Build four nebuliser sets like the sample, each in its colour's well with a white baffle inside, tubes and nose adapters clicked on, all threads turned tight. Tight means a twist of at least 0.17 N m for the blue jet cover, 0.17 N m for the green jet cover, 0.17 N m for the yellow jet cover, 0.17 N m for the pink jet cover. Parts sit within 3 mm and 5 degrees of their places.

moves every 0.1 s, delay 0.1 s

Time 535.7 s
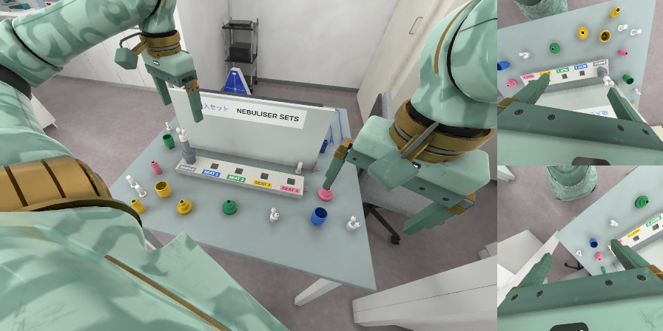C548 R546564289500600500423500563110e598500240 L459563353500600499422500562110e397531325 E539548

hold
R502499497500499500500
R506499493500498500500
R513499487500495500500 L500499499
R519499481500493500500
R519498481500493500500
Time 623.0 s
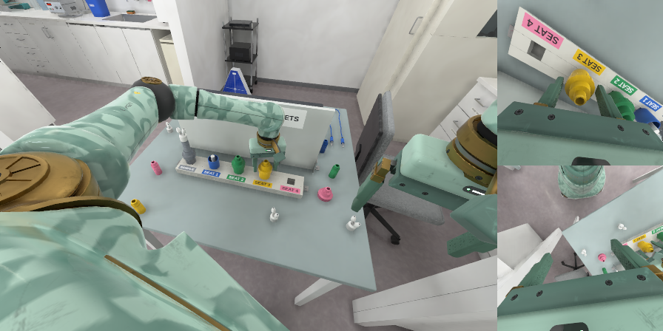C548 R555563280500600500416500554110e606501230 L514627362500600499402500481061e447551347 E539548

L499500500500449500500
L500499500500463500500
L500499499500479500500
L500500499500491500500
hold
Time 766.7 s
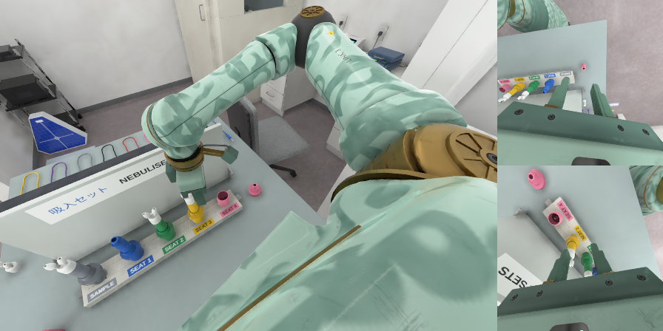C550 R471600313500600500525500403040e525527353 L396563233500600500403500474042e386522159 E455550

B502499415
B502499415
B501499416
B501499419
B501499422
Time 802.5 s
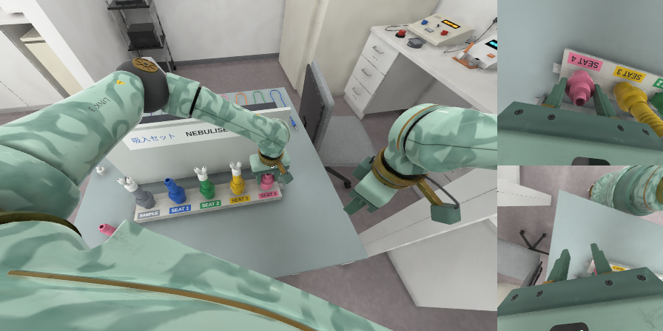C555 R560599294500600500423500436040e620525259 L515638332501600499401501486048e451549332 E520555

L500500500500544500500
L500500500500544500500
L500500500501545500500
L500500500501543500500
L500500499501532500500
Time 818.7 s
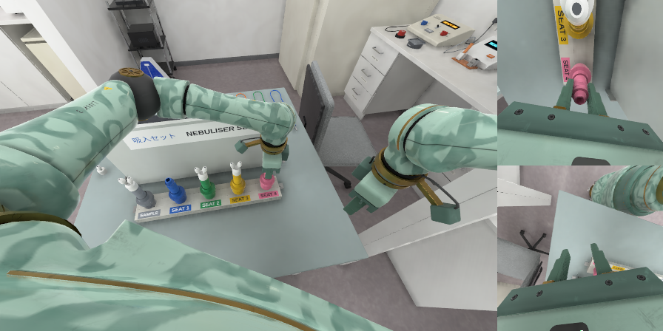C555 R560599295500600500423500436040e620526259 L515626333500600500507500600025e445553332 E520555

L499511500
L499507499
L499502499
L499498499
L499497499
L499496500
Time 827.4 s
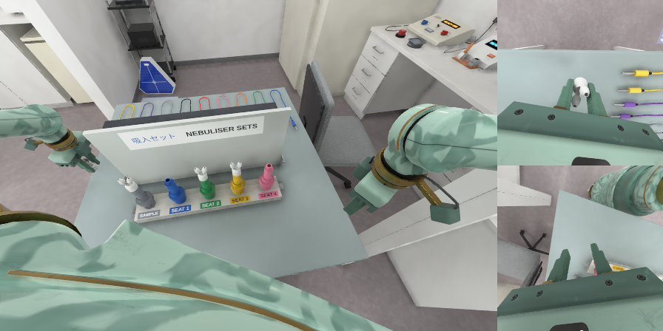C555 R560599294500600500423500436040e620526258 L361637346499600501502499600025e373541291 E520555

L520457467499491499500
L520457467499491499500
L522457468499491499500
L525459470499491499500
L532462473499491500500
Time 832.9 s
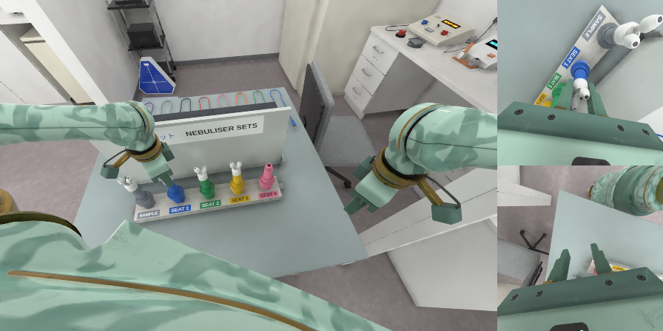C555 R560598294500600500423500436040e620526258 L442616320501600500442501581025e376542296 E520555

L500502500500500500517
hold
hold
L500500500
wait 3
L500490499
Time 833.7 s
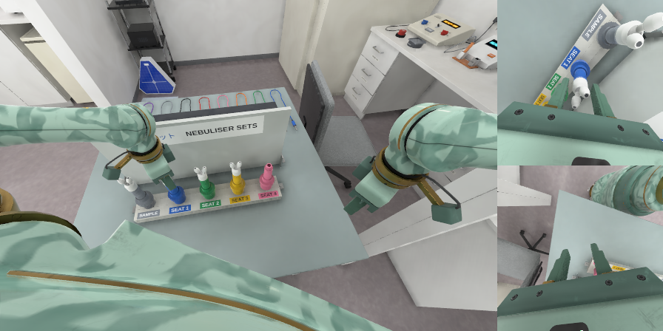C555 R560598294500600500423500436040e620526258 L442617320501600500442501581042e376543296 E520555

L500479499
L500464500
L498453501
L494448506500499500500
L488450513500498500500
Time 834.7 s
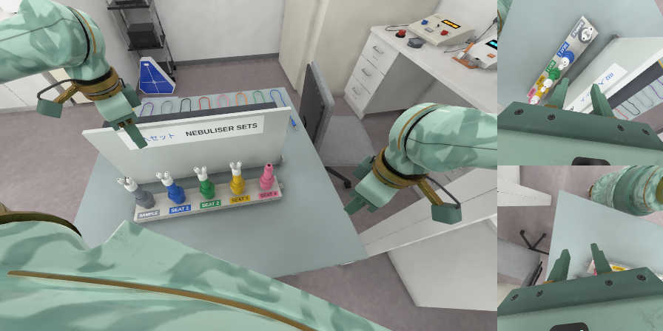C555 R560598294500600500423500436040e620526258 L432581331501600500437501578042e373534291 E520555

L486481516500498501500
L493490508
hold
hold
hold
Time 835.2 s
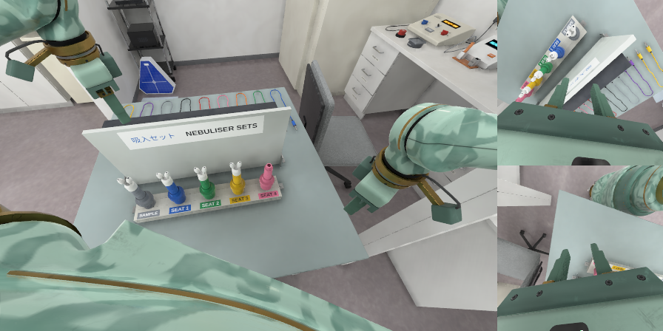C555 R560598294500600500423500436040e620526258 L426573339500600500435500576042e374534292 E520555

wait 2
B500500494
B499501484
B498503472
B497504461
B497504450
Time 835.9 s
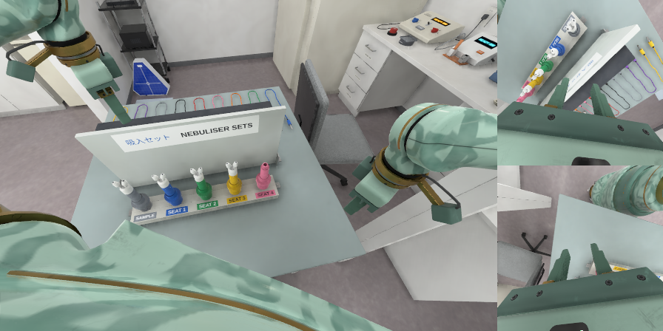C555 R560598294500600500423500436040e620526258 L426573339500600500435500576042e373534292 E520555

B496505441
B495505434
B495506427
B495507422
B495507419
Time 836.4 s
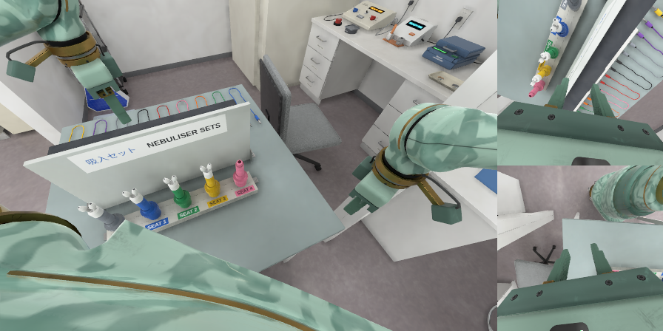C555 R560598294500600500423500436040e620526258 L426573339500600500435500576042e374534292 E520555

B495507418
B495507418
B495507420
B495506425
B495506431
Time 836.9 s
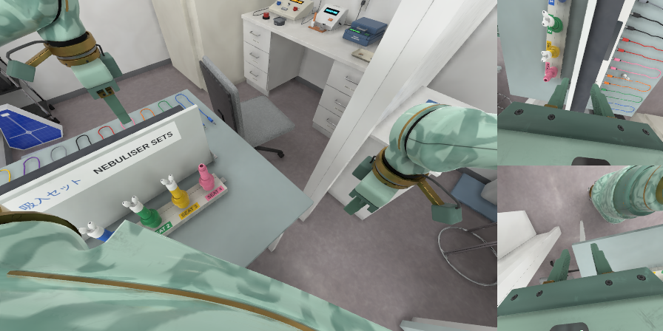C555 R560598294500600500423500436040e620526258 L426573339500600500435500576042e374534292 E520555

B496505438
B497504446
B497504456
B497503467
B498502479
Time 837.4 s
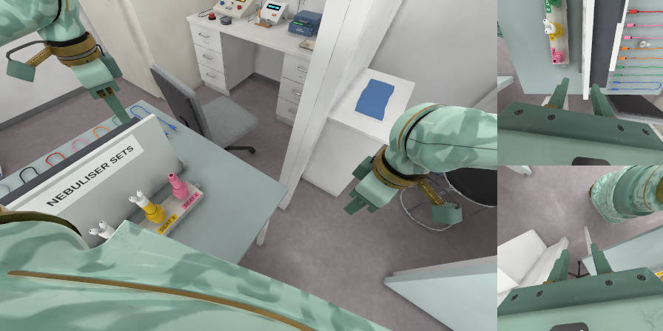C555 R560598294500600500423500436040e620526258 L426573339500600500435500576042e373534292 E520555

B500501490
hold
hold
hold
hold
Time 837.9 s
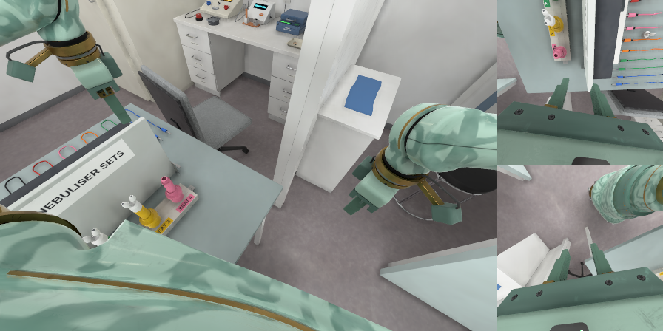C555 R560598294500600500423500436040e620526258 L426573339500600500435500576042e374534292 E520555

hold
hold
E501499
E510485
E525461
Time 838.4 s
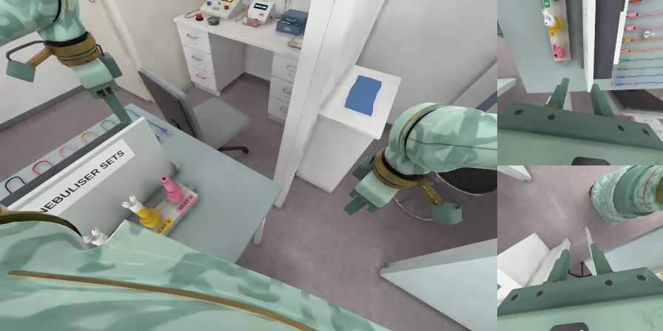C555 R560598294500600500423500436040e620526258 L426573339500600500435500576042e374534292 E520555

E539441
E540440
hold
hold
hold
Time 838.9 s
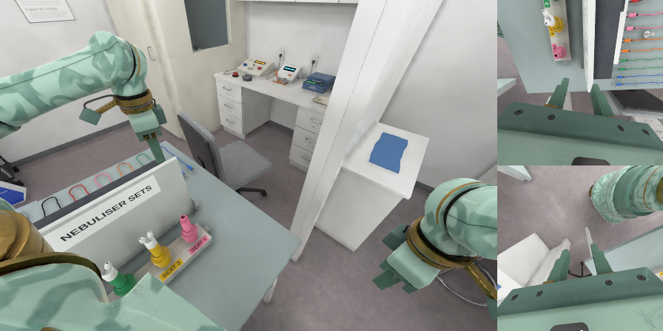C541 R569602281500600500414500449040e623530236 L443577346500600500447500585042e384538307 E529542

hold
hold
hold
hold
L493501503500497499500
L485504508501492499500
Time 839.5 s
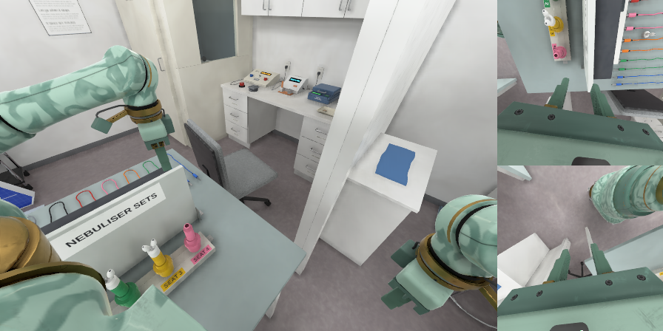C540 R570603279500600500413500450040e623531234 L445577346500600500448500586042e385538309 E530540

L475507514502487498500
L467509518503483497500
L463510521503481497500
L462510522503481497503
L463510522503481497500
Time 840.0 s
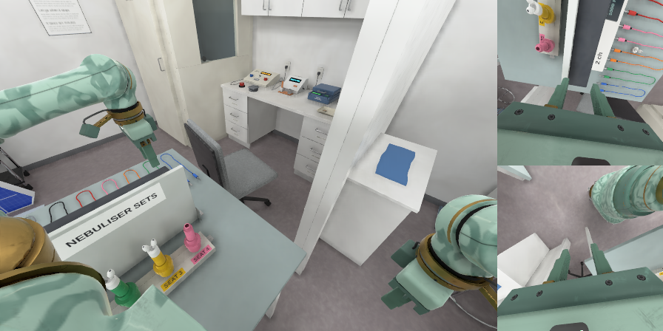C540 R570603279500600500413500450040e623531234 L430582355504600504427500569042e380537301 E530540

L462510521504481498500
L462510521504481498500
L462510522504481498500
L462510522504481499500
L462510522504480499500e499503499
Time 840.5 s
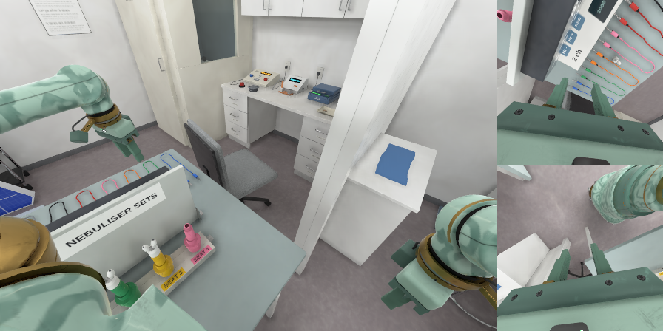C540 R570603279500600500413500450040e623531234 L410587367506599512409501541045e377535295 E530540

L463510521505480499500e499505499
L463510522505481499503
L462510522505481500500
L462510522504481500500
L463513521504481500500
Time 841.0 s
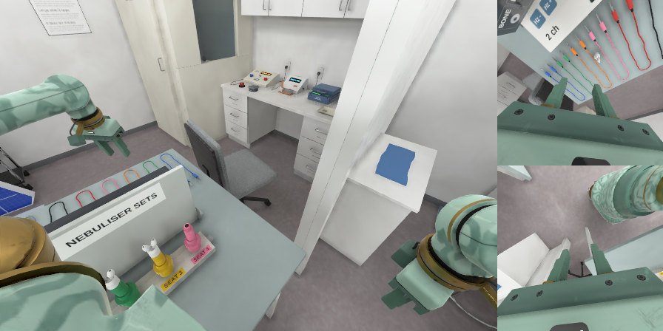C540 R570603279500600500413500450040e623531234 L390593378502598520400500507048e377536296 E530540

L465519520504482501500
L472532516504485501500
L483545511503490501500
L492554506
L499556502
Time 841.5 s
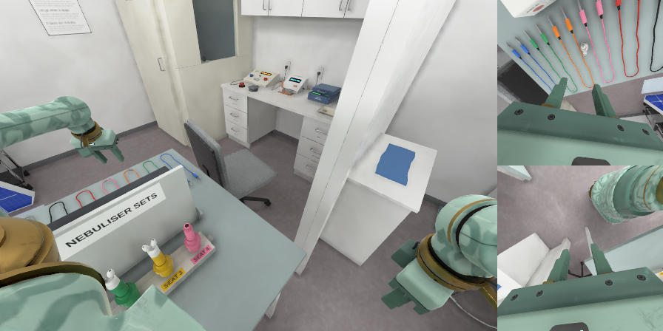C540 R570603279500600500413500450040e623531234 L376609386495597525402500481048e380539302 E530540

L502557500
L502554500
L502545500
L502533500
L501518499
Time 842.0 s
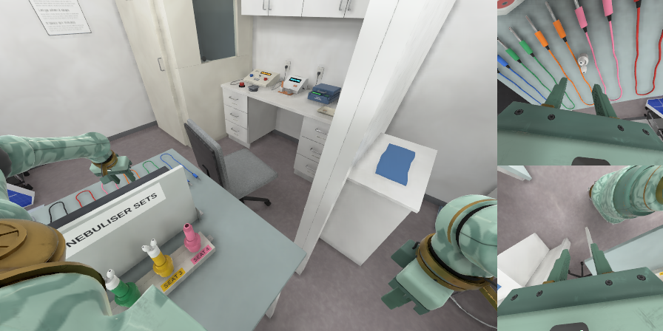C540 R570603279500600500413500450040e623531233 L376635387495597525402500482048e386546309 E530540

L501507499
hold
hold
L500500500
hold
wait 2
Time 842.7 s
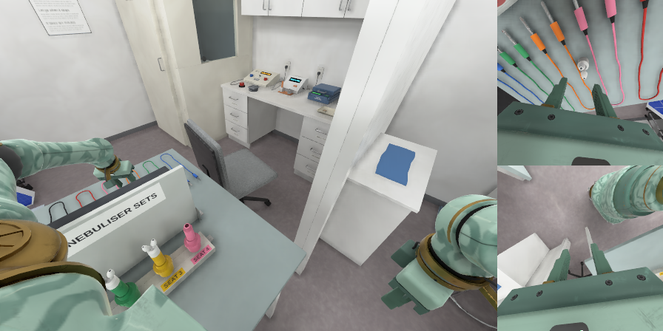C540 R570603279500600500413500450040e623531234 L376639387495597525402500482048e388549311 E530540

L500508497500497500500
L499518494500496500493
L499530494500497500500
L500535497501498499500
L501531499
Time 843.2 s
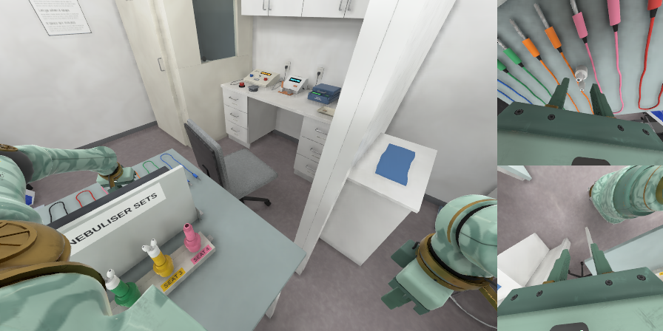C540 R570603279500600500413500450040e623531234 L376648385494597525403500477041e390552313 E530540

L500521500e512513508
L500510500
hold
hold
L499499499500500501475
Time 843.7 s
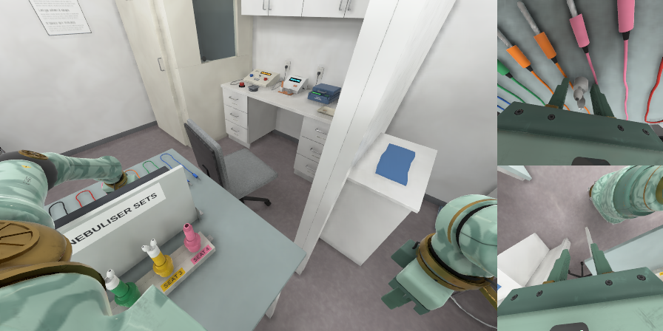C540 R570603279500600500413500450040e623530234 L376655385495596526403501477041e394558316 E530540

hold
hold
hold
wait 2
L501490500
L502479499499501500500
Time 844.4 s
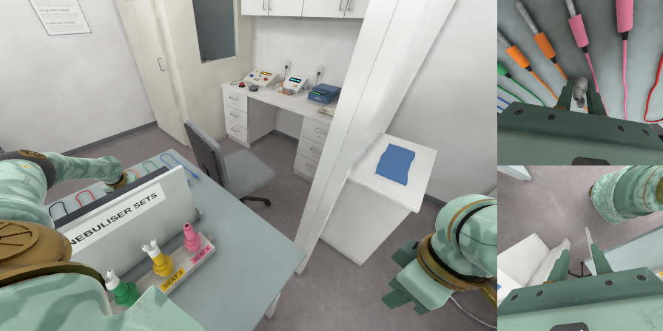C540 R570603279500600500413500450040e623530234 L376655385494596526403500477025e394558316 E530540

L509465495498506499500
L516455492497510499500
L522451489496513499500
L525451488495515499500
L526451488494516499500
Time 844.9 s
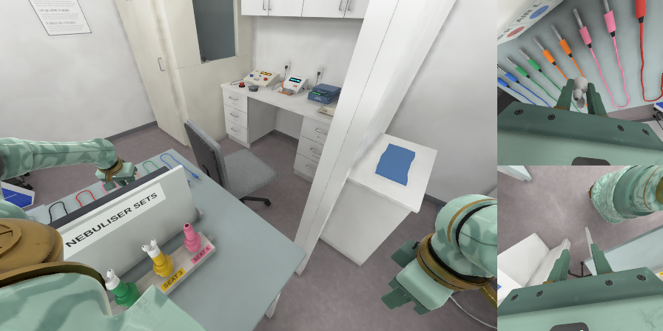C540 R570603279500600500413500450040e623530234 L383635382498597522400500491025e385546308 E530540

L526451488494517500500
L526452488494517500500
L526452487494516500500
L527451487494516500500
L527451487495516501500
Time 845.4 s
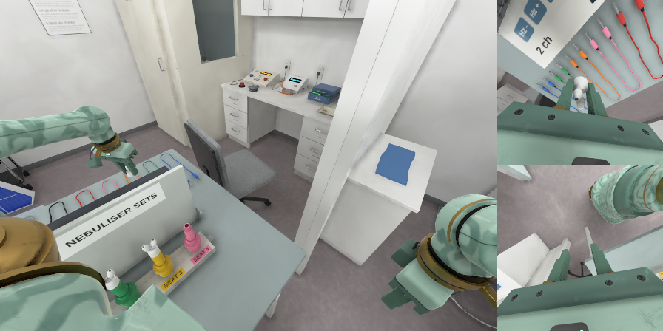C540 R570603279500600500413500450040e623530234 L396610375502599513402500520025e380539300 E530540

L527453485495517501500
L529456482495517501500
L532462476496517501500
L535468471497517501500
L536476465497517501500
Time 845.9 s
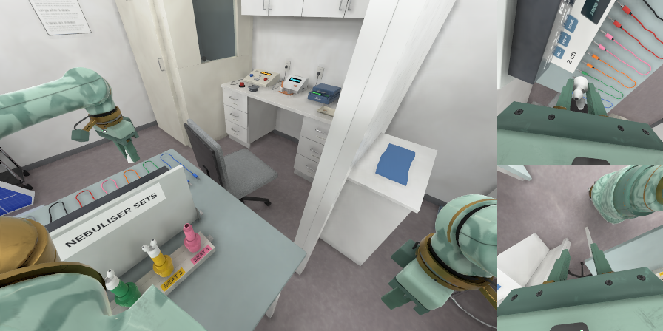C540 R570603279500600500413500450040e623530234 L411588366502600506412499547025e378536298 E530540

L537483461497516500500
L538487459498516500500e497501495
L538490459499516499500
L539495460500516499500
L539503461500517498500
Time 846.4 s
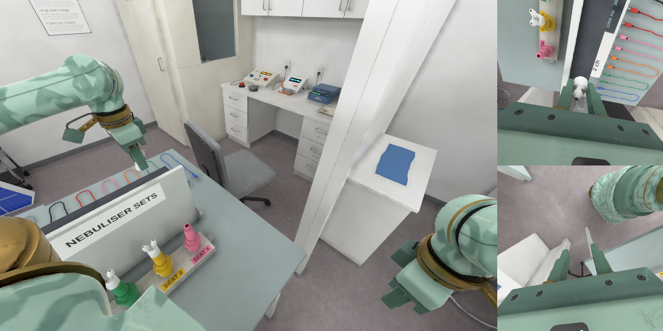C540 R570603279500600500413500450040e623531234 L429580346502600504429499570025e377536295 E530540

L539517466501517496500
L536530473503516494500
L532541481504515492500
L529546486504515491500
L527548489504514491500
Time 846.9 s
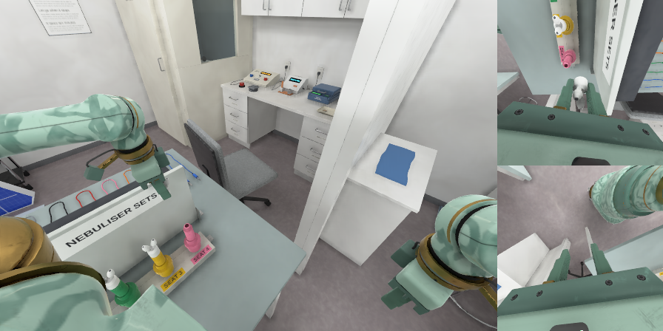C540 R570603279500600500413500450040e623531234 L447593332512599507451500587025e377536295 E530540

L524547490504512491500
L517539492503509493500
L510530495502505496500
L504517498
L502507499500501499500
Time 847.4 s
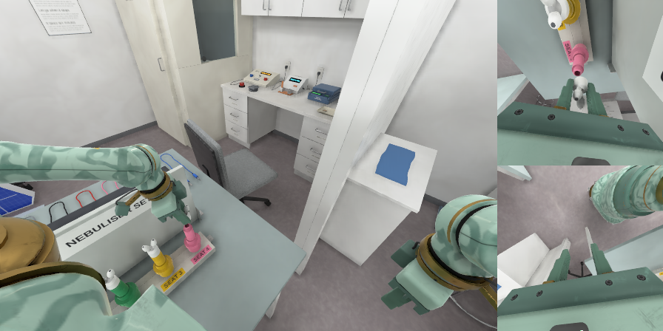C540 R570603279500600500413500450040e623531234 L456613329524597509465500594025e378538298 E530540

L500502499
hold
hold
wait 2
L499503495500499500500
L499507491500498500500
